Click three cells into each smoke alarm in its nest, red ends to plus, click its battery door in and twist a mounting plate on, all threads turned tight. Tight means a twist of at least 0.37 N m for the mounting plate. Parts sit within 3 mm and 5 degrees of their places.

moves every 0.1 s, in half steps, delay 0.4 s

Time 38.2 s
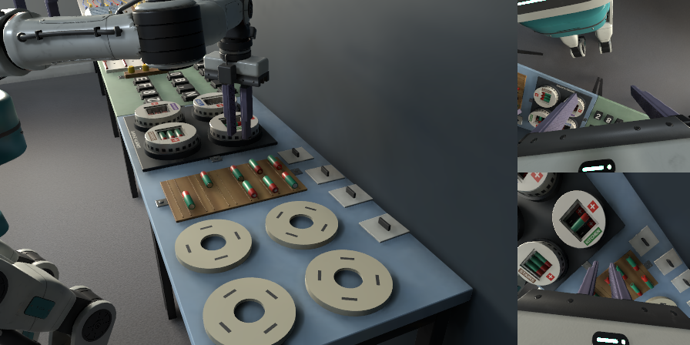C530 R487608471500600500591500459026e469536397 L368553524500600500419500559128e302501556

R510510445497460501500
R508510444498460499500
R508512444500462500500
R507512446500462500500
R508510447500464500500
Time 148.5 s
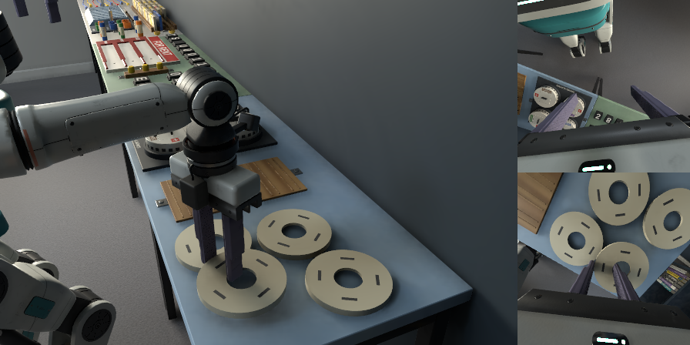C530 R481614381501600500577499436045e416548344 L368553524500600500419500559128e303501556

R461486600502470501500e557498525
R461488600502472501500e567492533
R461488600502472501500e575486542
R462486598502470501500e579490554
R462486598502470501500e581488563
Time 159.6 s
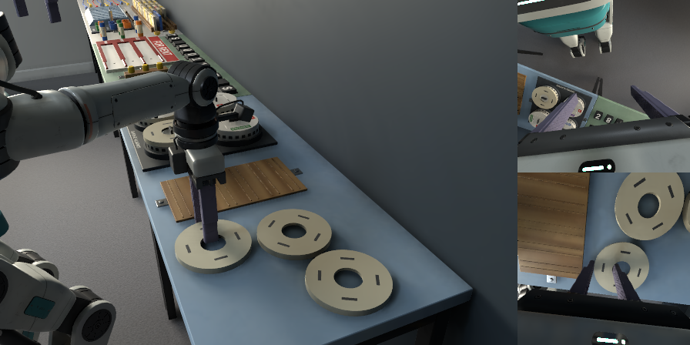C530 R474622407500600500538500407045e427546349 L368553524500600500419500559128e303500556

R489456522500492500500
R476458551500480500500
R463468581500468500500e551498528
R458474594500462500500e564502538
R456476597500462500500e571496545
R456476597500464500500e579488559
R457476595502462501500
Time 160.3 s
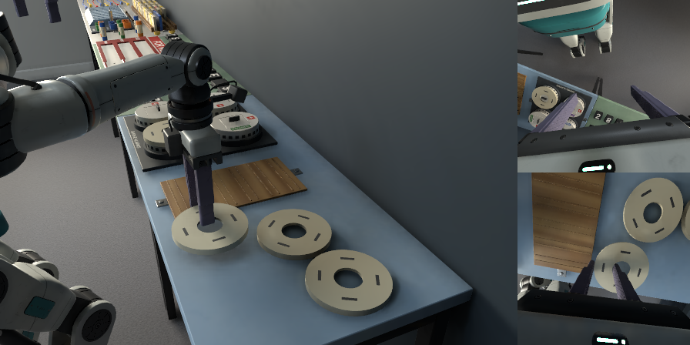C530 R470614415500600500548500412045e433545351 L368553523500600500419500559128e303501556

R455478594502462501500
R455482594502462501500
R457486595502462501500
R457492595502462501500
R456496597500462500500e552480612
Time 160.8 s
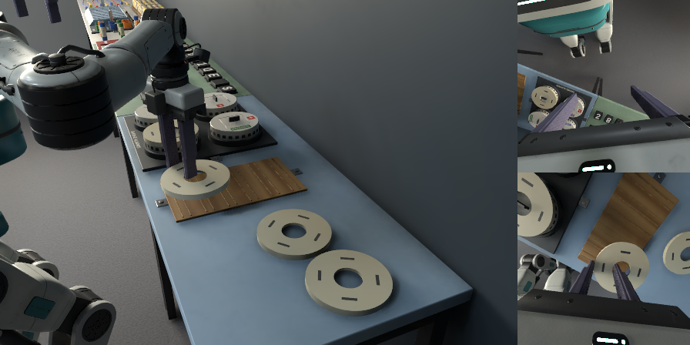C530 R458607441501600500576499435045e454542369 L368553524500600500419500559128e303501556

R456498597500464500500e540474620
R457500595502462501500e526480620
R457500595502462501500
R457500595502462501500
R457500595503462499500
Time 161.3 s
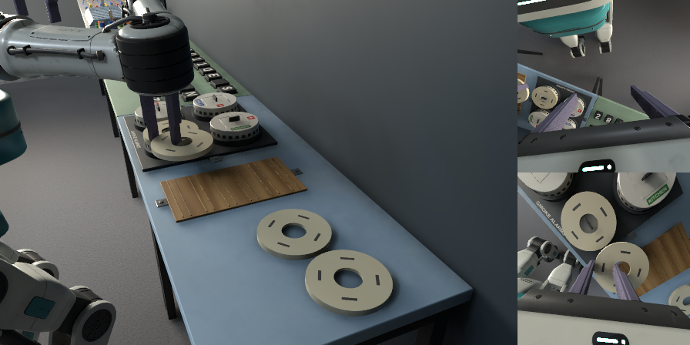C530 R446604468500600499594499467045e470537400 L368552523500600500419500559128e303500556

R457500595503462499500
R457500595502462501504
R457500595502462501500
R456500593503464499500e467496594
R465500577501470498500e467492576
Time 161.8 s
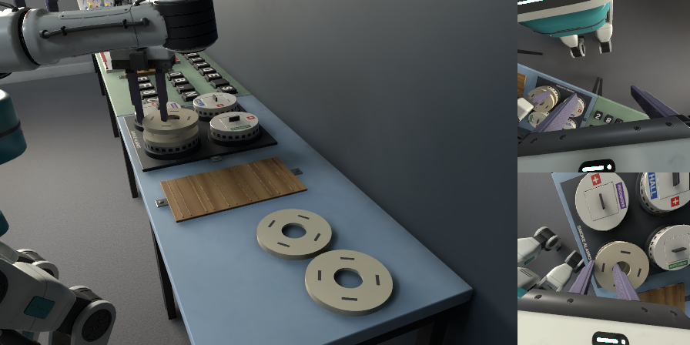C530 R433605494500600499600500503045e471535433 L368553524500600500419500559128e303500556

R476500556501478498500
R488500528
R497498510502498501500
hold
hold
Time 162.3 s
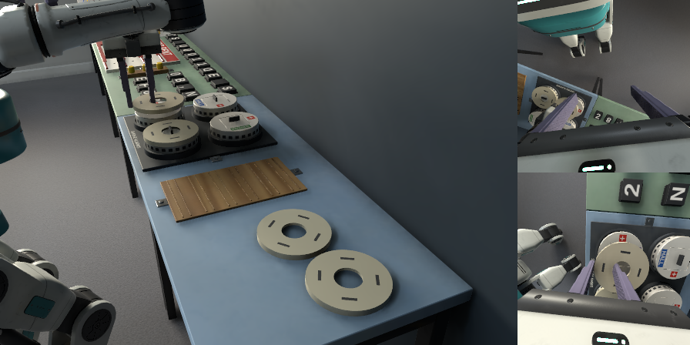C530 R422605518500600499594500535045e462534456 L368553524500600500419500559128e303501556

hold
hold
hold
hold
R503498499
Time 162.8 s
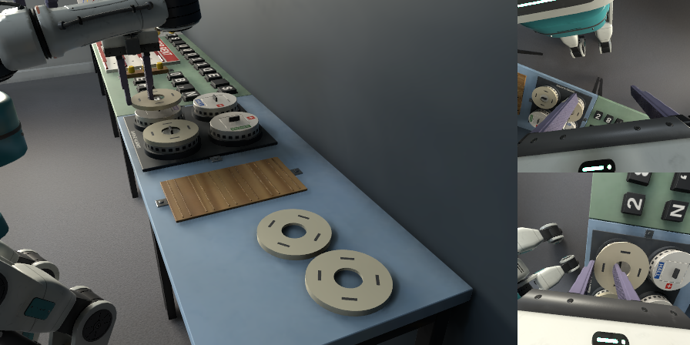C530 R421605520500600500593500538045e462534457 L368553524500600500419500559128e303501556

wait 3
R498524499
R497544501500498500500
R497536501
R500518500500500500510
R500508500500500500506
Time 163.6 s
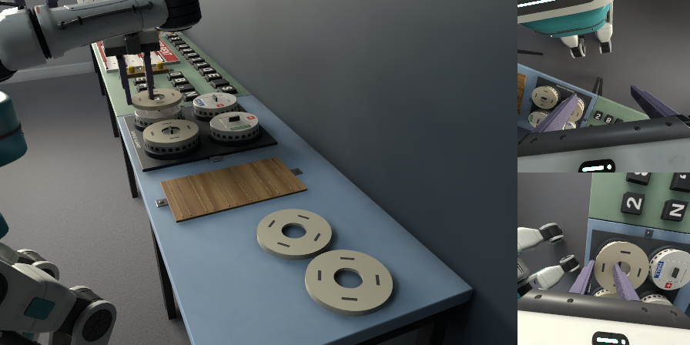C530 R422607520500600500593500537045e462535457 L368553524500600500419500559128e303501556

hold
R500502500
hold
hold
R500498500
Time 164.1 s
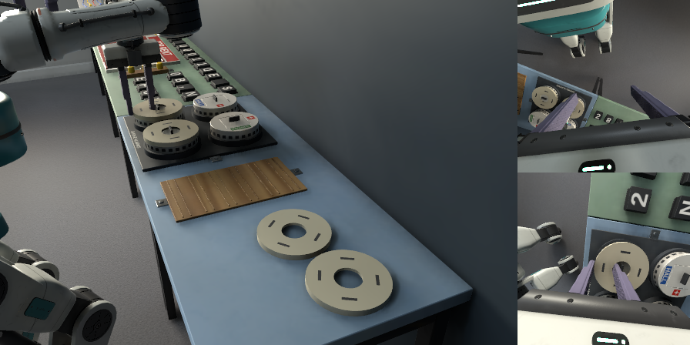C530 R421612520500600500592500538050e462538457 L368553523500600500419500559128e303501556

R500484500
R503470502
R523476509
R544490517500500500540
R545502518500500500540
R536508514500500500540
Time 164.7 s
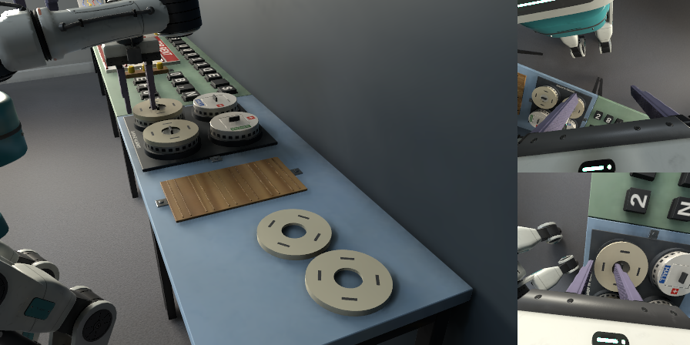C530 R421608520500600500592500538051e462536457 L368553524500600500419500559128e303501556

R521508508501500498540
R508502502501500498540
R500500500500500500530
hold
hold
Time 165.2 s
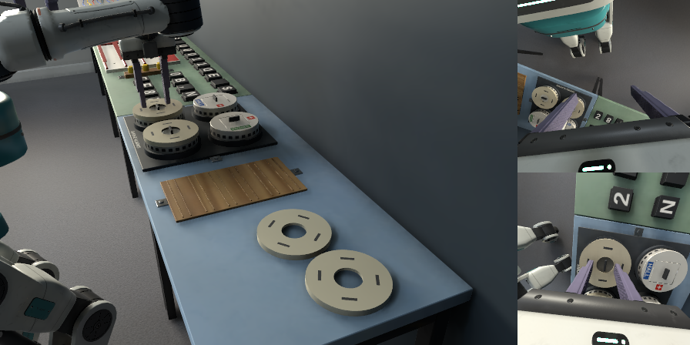C530 R431608524500600500592500538070e462537456 L368553524500600500419500559128e303501556

hold
hold
hold
hold
R500508500
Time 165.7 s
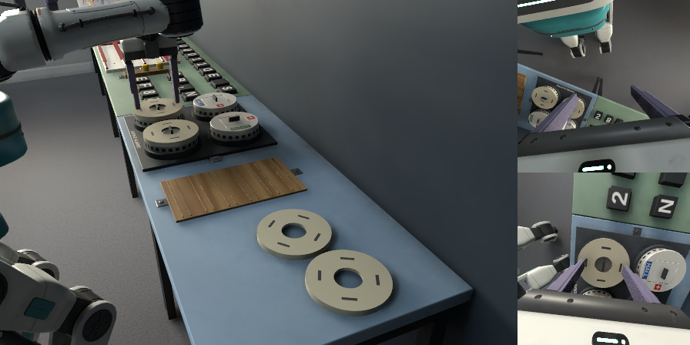C530 R431608524500600500592500538100e462537456 L368553524500600500419500559128e303501556

R500516500
R498526499
R500530500500506500500
R500534500500530500500
R501534498500558500500
R501534498500578500500
R500534500500590500500
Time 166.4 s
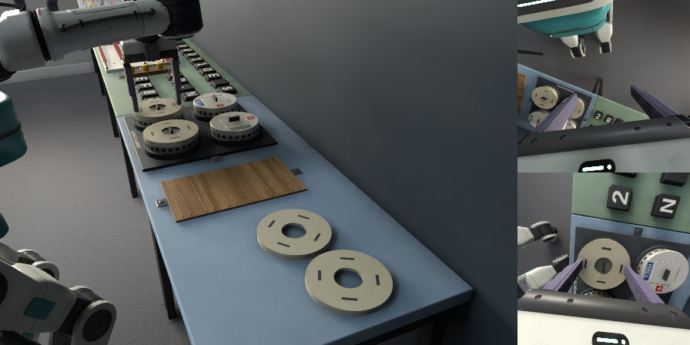C530 R431610524500600500593500538100e462538456 L368552523500600500419500559128e303501556

R500534500500594500500e500504500
R500534500500594500500
R500532500500586500500
R500532500500578500500
R500532500500568500500
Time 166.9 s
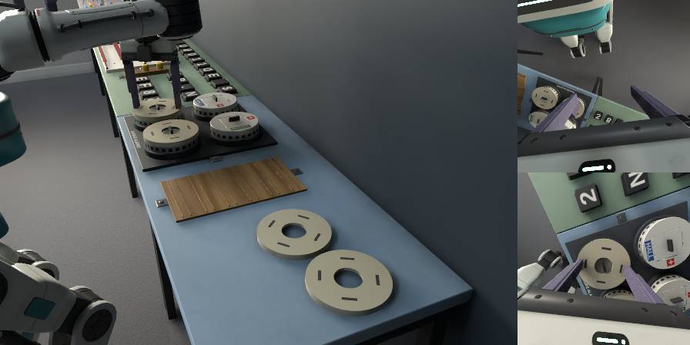C530 R431610524500600500597500475100e462537456 L368553523500600500419500559128e303501556

R500532500500556500500
R503536499500542500500
R503538499499532502500
R503540499499524502500
R503540499500518500500
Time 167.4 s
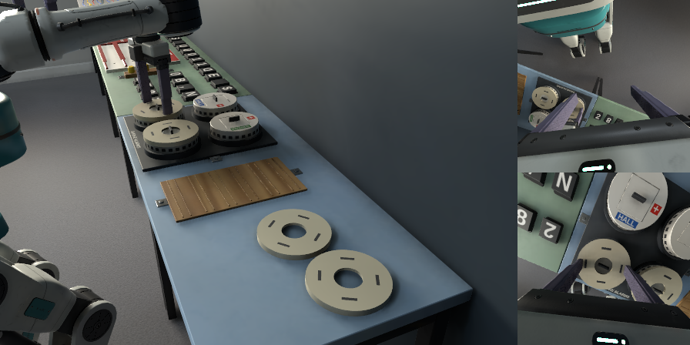C530 R431610524500600500555500417100e462537456 L368552523500600500419500559128e303501556

hold
hold
R507538500
R511538502
R511538502500508500500
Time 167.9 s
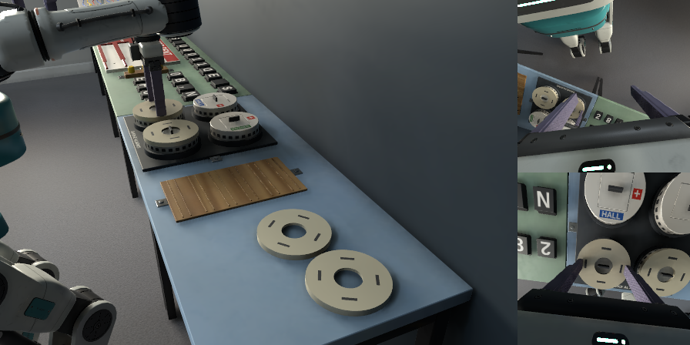C530 R431610524500600500536500407100e462537457 L368552523500600500419500559128e303501556

R511538502500510500500
hold
hold
R510516499
R512494496
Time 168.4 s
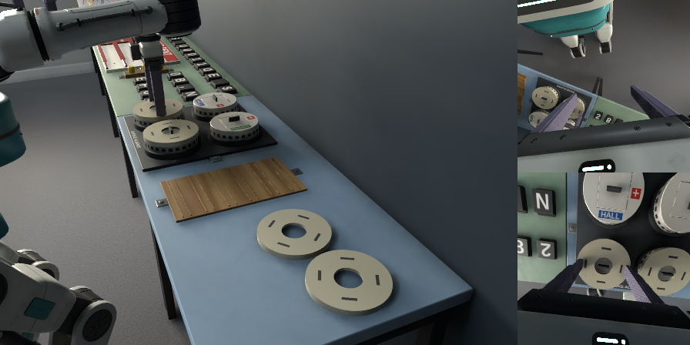C530 R431610525500600500534500406100e462537457 L368552523500600500419500559128e303501556

R525476473501500498500
R533466450503494499460
R544478426500488500460
R555494412500484500460
R558498407500482500500
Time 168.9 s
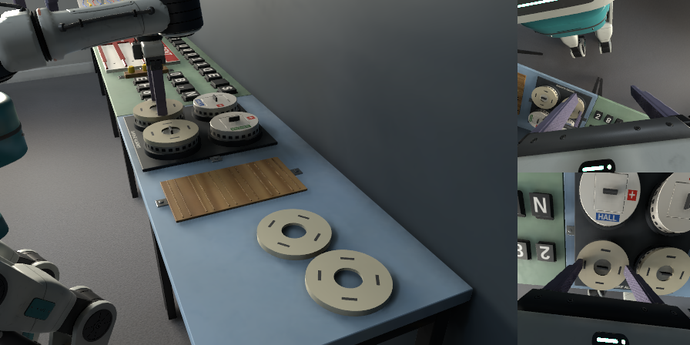C530 R434608522500600500534500406100e464536453 L369553524500600500419500559128e303501556

R557498404497482501460e518496396
R556500406497482501500
R556502406498482499500
R556502406498482499500
R556502406497484501500
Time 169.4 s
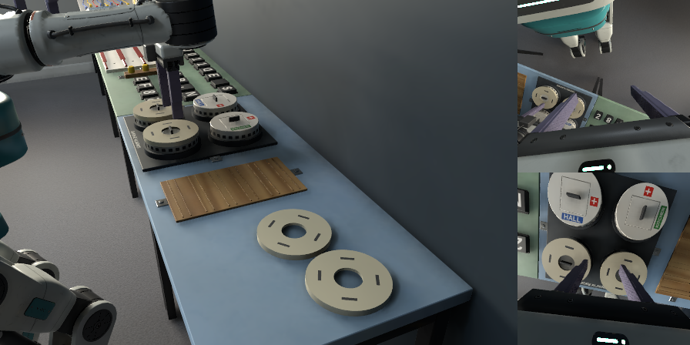C530 R448605499500600501547501412060e471535427 L368552523500600500419500559128e303501556

R558504407497484501500
R558508407498482499500
R555512407498482499500
R555514407498482499500
R558516407500482500500
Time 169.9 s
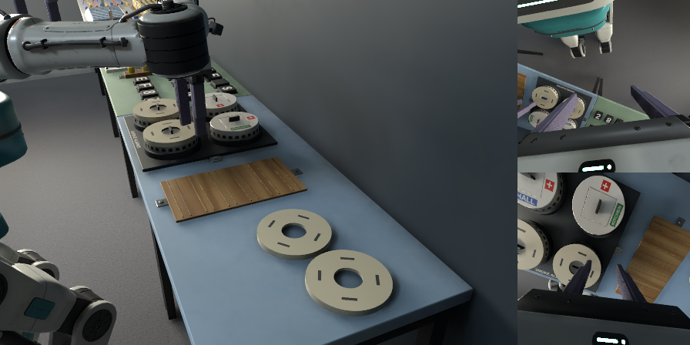C530 R464605473500600500561500421058e469539397 L368552524500600500419500559128e302501556

R558518407500482500500
R557518408498482499500
R555518407498482499500
R555518407498482499500e461510456
R557516408498482499500e465512465
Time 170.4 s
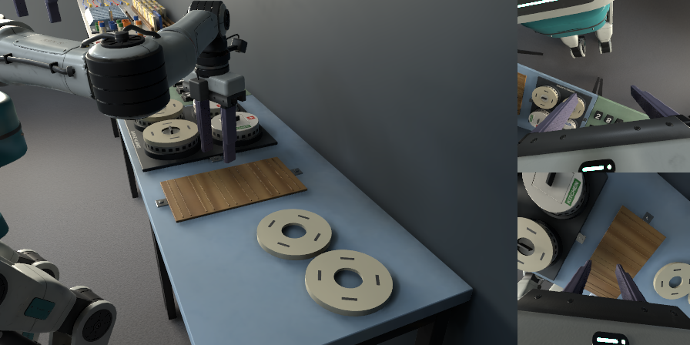C530 R480609447500600501574501433058e458542374 L368552523500600500419500559128e302501556

R557516408500482500500e469508470
R555516412500482500500e473504475
R545516424498486499500e483504485
R533512445498490499500
R519504472499494497500
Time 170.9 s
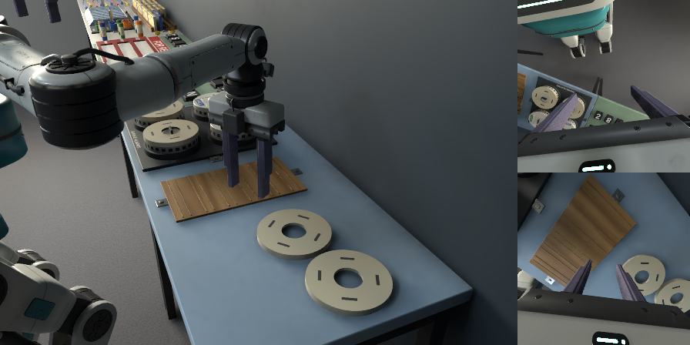C530 R496614421499600501584501446058e448545363 L368552524500600500419500559128e303501556

hold
R500500500
hold
R500504500
R500518500
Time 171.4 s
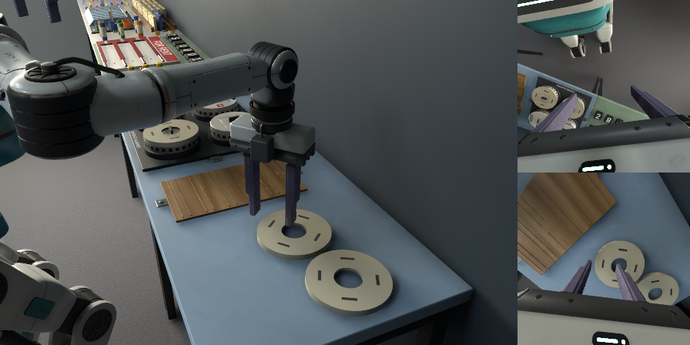C530 R503616409500600500589500454058e445545360 L368553524500600500419500559128e303501556

R499532502
R499528502
R502512501
R500504500
hold
